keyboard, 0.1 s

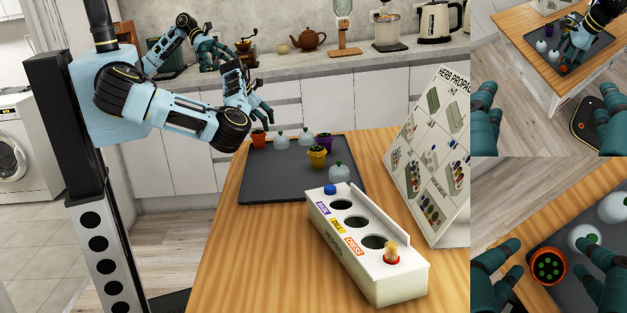R 20 434 1288, 28 91 30, 73 0 -68, 61, tips 19 -39 131, 19 39 131, -19 39 131, -19 -39 131. L -96 246 1502, 50 66 -56, -72 -3 -69, 112, tips 19 66 131, 19 -66 131, -19 -66 131, -19 66 131. Camera 1385, -6 39 92, 99 15 0

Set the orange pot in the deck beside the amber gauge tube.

R> f4 x1
